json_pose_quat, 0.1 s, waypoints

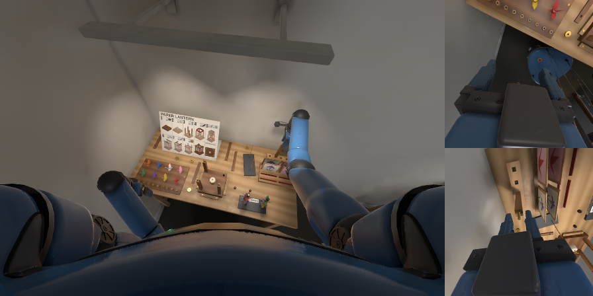R 623 -384 205, 0 0 -100, -98 22 0, 28. L 292 396 254, 9 8 -99, 0 -100 -8, 94. Base. Camera 99 0 965, 54 0 -84, 0 -100 0
{"right": {"position": [0.623, -0.384, 0.205], "rotation": [0.000, -0.625, 0.781, 0.002], "gripper": 0.028}, "left": {"position": [0.292, 0.396, 0.254], "rotation": [0.038, -0.998, 0.001, -0.043], "gripper": 0.094}, "base": [0.000, 0.000, 0.000]}

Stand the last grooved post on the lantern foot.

{"right": {"position": [0.623, -0.384, 0.180], "rotation": [0.001, -0.624, 0.782, -0.001]}, "left": {"position": [0.292, 0.396, 0.255], "rotation": [0.034, -0.998, 0.000, -0.048]}, "base": [0.000, 0.000, -0.001]}
